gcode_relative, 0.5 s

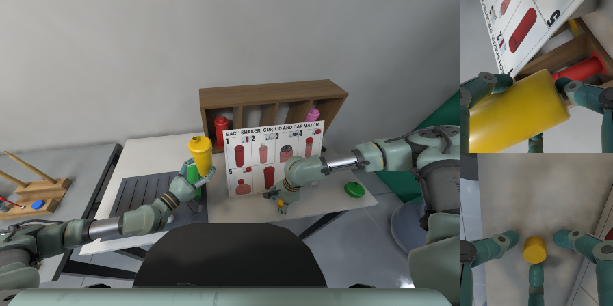R 381 -216 817, 1 0 -100, 97 -23 0, 43, tips 0 -30 147, 26 15 147, -26 15 147. L 447 91 975, 80 -61 -2, -2 0 -100, 55, tips 0 31 146, 32 -18 145, -33 -20 146. Base. Head 0 48. Camera 104 0 1444, 67 0 -75, 0 -100 0

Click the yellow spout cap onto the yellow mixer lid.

T1 G91 G1 X0.0 Y0.0 Z0.0 A0.0 B0.0 C0.0 S7.5
T1 M100 (thumb) 0.0 14.5 -1.8
T1 M100 (index) -13.0 -7.4 -2.9
T1 M100 (middle) 13.1 -7.5 -2.7
T2 G91 G1 X0.0 Y0.0 Z0.0 A0.0 B0.0 C0.0 S40.9
